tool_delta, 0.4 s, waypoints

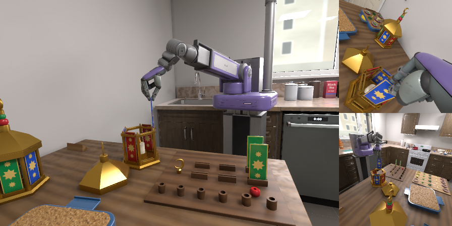R -81 74 760, -4 100 0, -99 -4 -15, 0, tips 15 42 121, 23 55 121, 6 54 123, -8 28 64, -17 31 56. Base. Camera 1200, -1 19 98, 100 6 0

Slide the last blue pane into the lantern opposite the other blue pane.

R500497560t508546462i494473486m497471480r500500499l501500501 B500500500
